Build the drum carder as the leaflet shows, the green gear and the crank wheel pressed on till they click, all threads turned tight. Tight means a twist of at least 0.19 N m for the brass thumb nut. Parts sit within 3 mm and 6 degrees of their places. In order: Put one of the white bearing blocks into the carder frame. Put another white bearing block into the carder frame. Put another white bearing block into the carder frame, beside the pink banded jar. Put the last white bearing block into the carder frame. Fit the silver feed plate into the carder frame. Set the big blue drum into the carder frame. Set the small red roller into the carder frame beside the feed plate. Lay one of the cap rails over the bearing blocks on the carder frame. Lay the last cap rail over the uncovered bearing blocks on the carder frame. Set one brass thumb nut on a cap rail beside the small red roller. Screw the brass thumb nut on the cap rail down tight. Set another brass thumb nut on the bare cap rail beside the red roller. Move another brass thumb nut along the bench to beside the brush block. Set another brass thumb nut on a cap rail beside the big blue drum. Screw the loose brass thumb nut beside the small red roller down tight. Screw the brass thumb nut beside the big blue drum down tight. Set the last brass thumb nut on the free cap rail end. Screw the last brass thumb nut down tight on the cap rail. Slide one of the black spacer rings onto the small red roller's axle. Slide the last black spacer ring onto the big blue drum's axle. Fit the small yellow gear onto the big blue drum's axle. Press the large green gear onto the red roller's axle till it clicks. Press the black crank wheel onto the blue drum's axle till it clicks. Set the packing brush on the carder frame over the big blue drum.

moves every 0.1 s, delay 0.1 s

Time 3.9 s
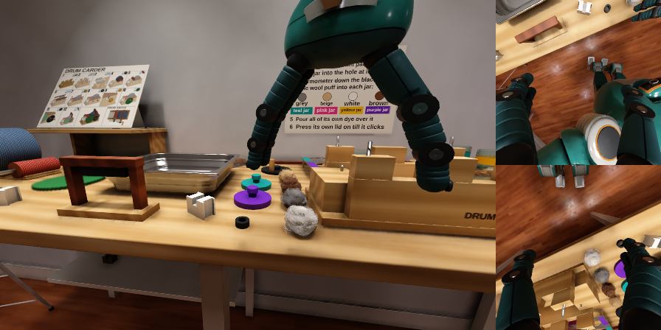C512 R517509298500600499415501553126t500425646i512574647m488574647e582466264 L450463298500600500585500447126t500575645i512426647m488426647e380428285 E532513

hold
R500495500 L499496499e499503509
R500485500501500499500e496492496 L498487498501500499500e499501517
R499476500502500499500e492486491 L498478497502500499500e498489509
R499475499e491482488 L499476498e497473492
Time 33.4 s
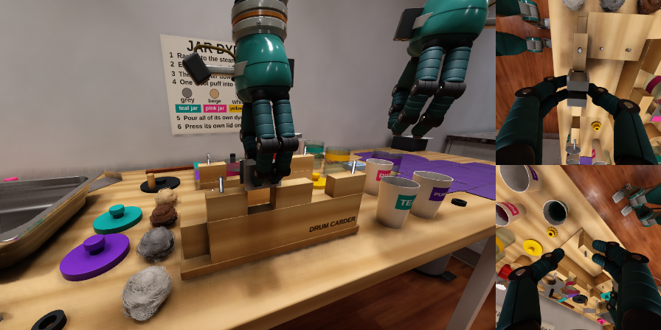C517 R556505323492599510461506408041t500470646i512528646m488528646e624455279 L502520313502600498468502595021t500518645i512481646m488480646e436457276 E482517

L500505500
L500503500
hold
hold
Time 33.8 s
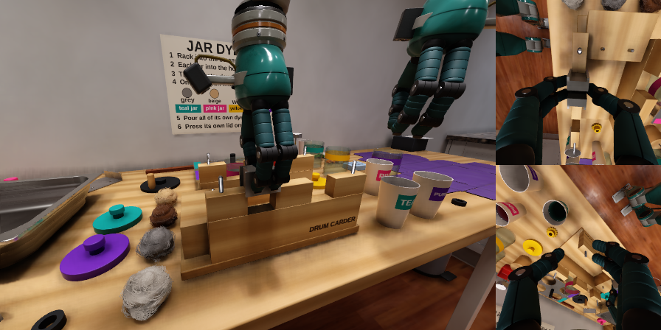C517 R556505323492599510461506408041t500470646i512528646m488528646e624455279 L502521313502600498468502595021t500518645i512481646m488480646e436457276 E482517

L500506500
L500512500
L500515500
L500514500
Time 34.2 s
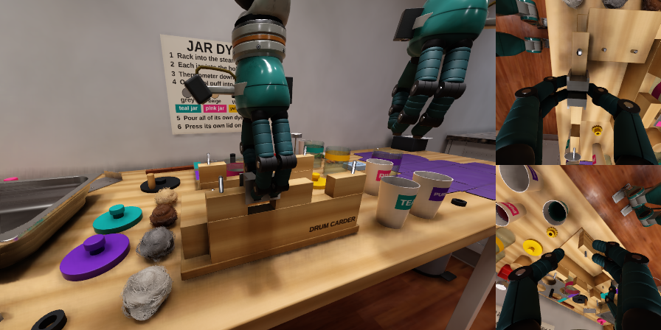C517 R556505323492599510461506408041t500470646i512528646m488528646e624455279 L501526313502600498468502595021t500518645i512481646m488480646e436460276 E482517

L500511500
L500507500
L500503500
hold
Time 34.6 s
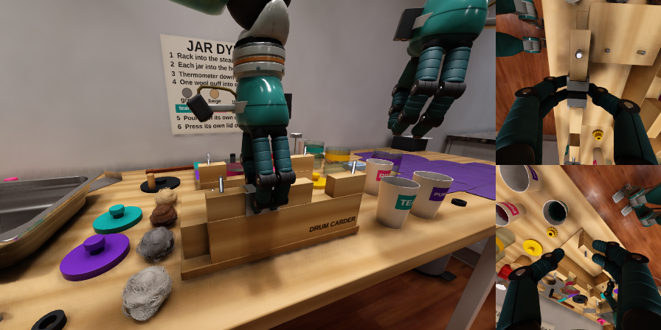C517 R556505323492599510461506408041t500470646i512528646m488528646e624455279 L502529313502600498468502595021t500518645i512481646m488481646e436461277 E482517

hold
E507500
E528500
E560500
E594500
E622500
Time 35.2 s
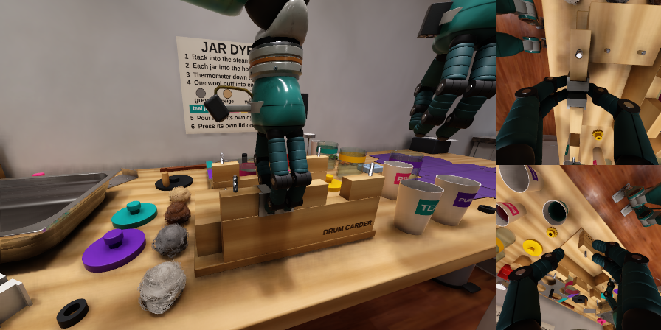C517 R568505313494599511449506414041t500470646i512528646m488528646e629455260 L513529311502600498482502598021t500518645i512481646m488481646e443461285 E490517

E640500
E645500
E637500
E618500
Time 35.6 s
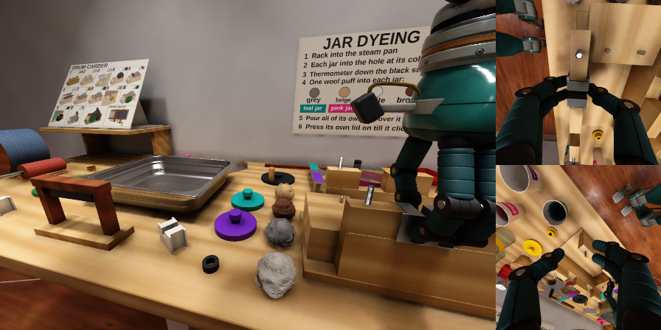C517 R601505261501599512410506457041t500470646i512528646m488528646e622455183 L554529290500600497540502592021t500518645i512481646m488481646e481461306 E524517

E587500
E552500
hold
hold
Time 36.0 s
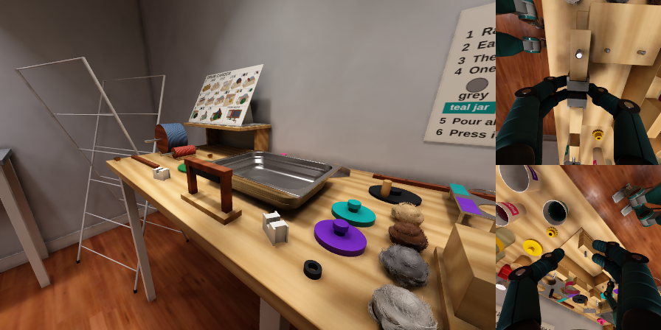C517 R604505222505599511400506492041t500470646i512528646m488528646e596455141 L570529266499600497570502572021t500518645i512481646m488481646e508461307 E545517

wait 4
Lt500480492i500517494m500517494
Lt500494498i500505498m500505498
Lt500501500i500499500m500499500
L500500500t500502500i500498500m500498500
L500489500t500503500i500497500m500497500
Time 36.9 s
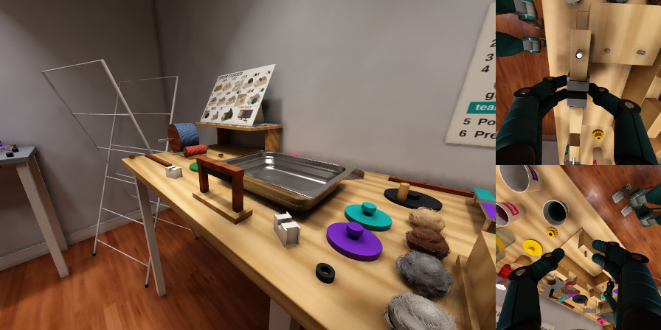C517 R604505220505599511400506494041t500470646i512528646m488528646e594455140 L571529264499600497571502570025t500521645i512479646m488479646e510461307 E546517

L499476501t500505500i500496500m500496500
L494468506t500509500i500493500m500493500
L488468511
L480474520500499500500t500505500
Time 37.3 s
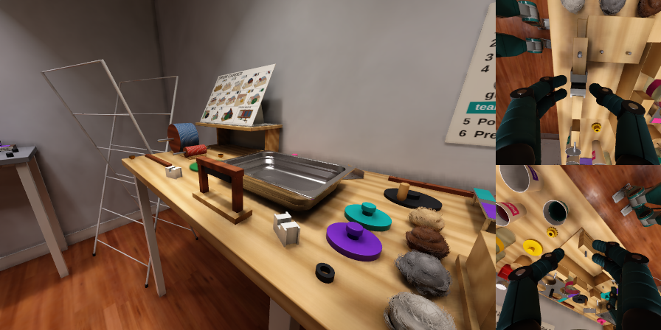C517 R604505220505599511400506494041t500470646i512528646m488528646e594455140 L568515268500600498571502570040t500529645i512472646m488472646e507455310 E546517

L474482526500498501500
L468490531500498501500
L465495534500498501500
L463499537500498500500
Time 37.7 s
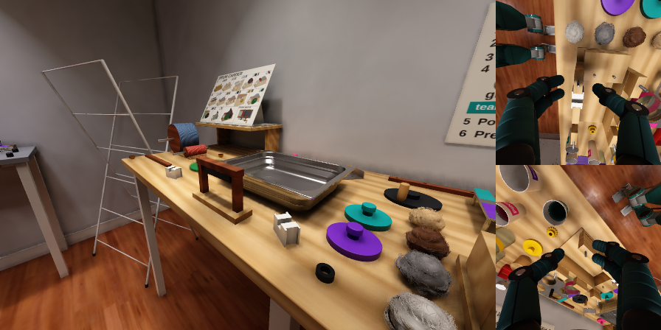C517 R604505220505599511400506494041t500470646i512528646m488528646e594455140 L554511281499600498569502573042t500530645i512471646m488471646e494451322 E546517

L461501538500498500500
L460502539500498501500
L460502539500498501500
L461502538500498501500e452499519
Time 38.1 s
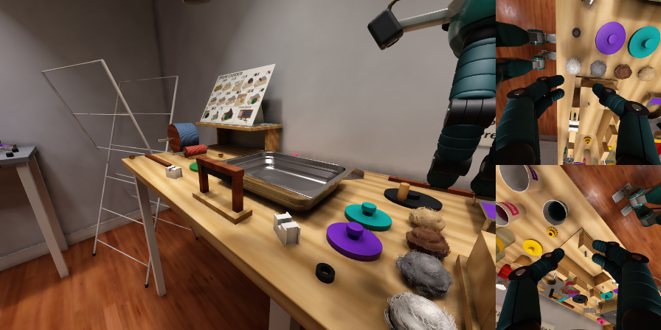C517 R604505220505599511400506494041t500470646i512528646m488528646e594455139 L536512298500600497566502575042t500530645i512471646m488471646e474452335 E546517

L461503537500498501500e451498515
L461503538500498500500
L461504538500498501500
L461503539500498501500
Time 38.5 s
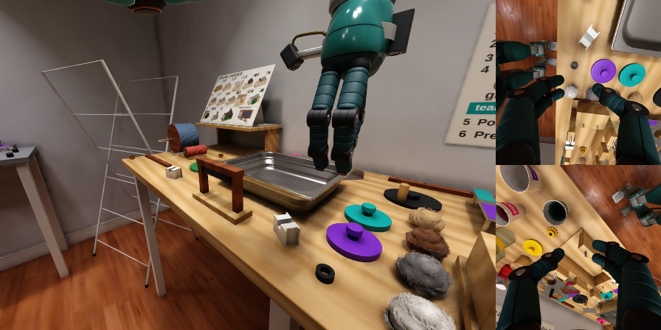C517 R604505220505599511400506494041t500470646i512528646m488528646e594455140 L522513313499600497564502577042t500530645i512471646m488471646e452452340 E546517

L461503539500498501500
L461503538500497500500
L461503538
L461502538500498500500
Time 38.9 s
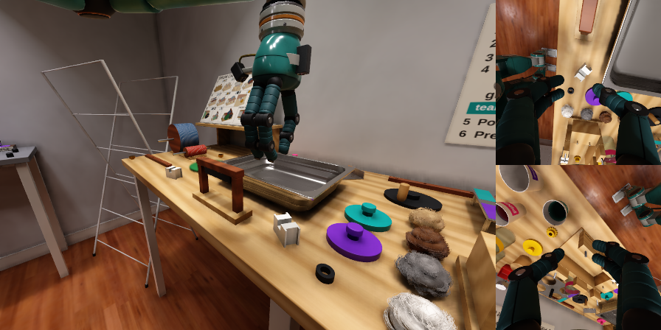C517 R604505220505599511400506494041t500470646i512528646m488528646e594455140 L503515332499600497562503579042t500530645i512471646m488471646e431453340 E546517

L461503538500498501500
L461503538500498501500
L461503539500498500500e468496488
L461502539501497500500e470495487
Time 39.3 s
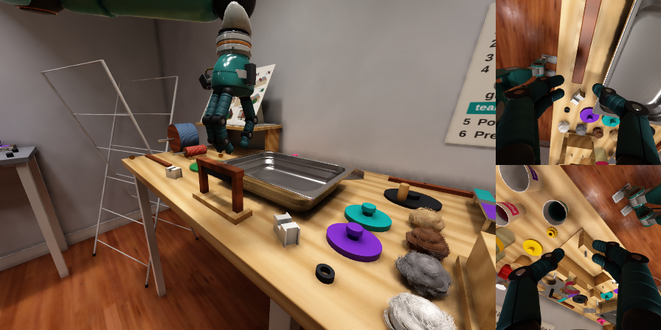C517 R604505220505599511400506494041t500470646i512528646m488528646e594455140 L488516346499600496559503580042t500530645i512471646m488471646e415452336 E546517

L461503538e475497488
L461503538500498500500e479498489
L462503538500498500500
L461503539500497501500
